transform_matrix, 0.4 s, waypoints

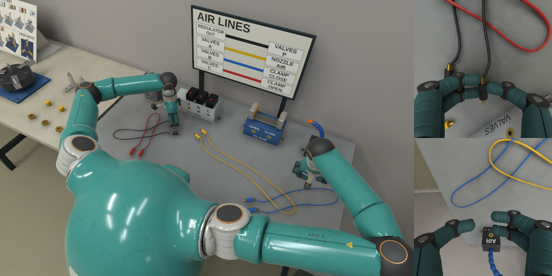R 409 -400 131, 31 -12 -94, 4 99 -11, 22, tips 0 -20 129, 12 19 131, -12 19 131. L 496 223 22, 1 0 -100, 74 67 1, 6, tips 0 12 128, 12 -10 129, -12 -11 130. Base. Camera -218 -293 943, 58 28 -76, 45 -89 2
right matrix: -0.949 0.038 0.312 0.409 0.001 0.993 -0.117 -0.400 -0.315 -0.111 -0.943 0.131; gripper: 0.022; thumb: 0.000 -0.020 0.129; index: 0.012 0.019 0.131; middle: -0.012 0.019 0.131
left matrix: -0.674 0.739 0.011 0.496 0.739 0.674 0.002 0.223 -0.006 0.010 -1.000 0.022; gripper: 0.006; thumb: 0.000 0.012 0.128; index: 0.012 -0.010 0.129; middle: -0.012 -0.011 0.130
base: 0.000 0.000 0.000

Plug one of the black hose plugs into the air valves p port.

right matrix: -0.950 0.038 0.311 0.409 0.001 0.993 -0.117 -0.400 -0.313 -0.111 -0.943 0.131; thumb: 0.000 -0.021 0.129
left matrix: -0.857 0.504 0.105 0.502 0.507 0.862 -0.004 0.229 -0.093 0.050 -0.994 0.053; gripper: 0.000; thumb: 0.000 -0.003 0.118; index: 0.012 0.002 0.122; middle: -0.012 0.003 0.122
